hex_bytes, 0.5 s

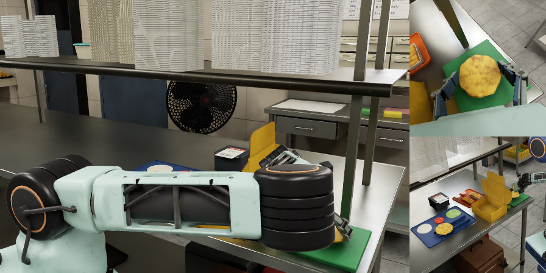R 305 482 869, 54 73 42, 61 0 -79, 107. Base. Camera 532, 0 27 96, 100 1 0

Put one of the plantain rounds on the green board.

7877FD8AE800800800453800800800
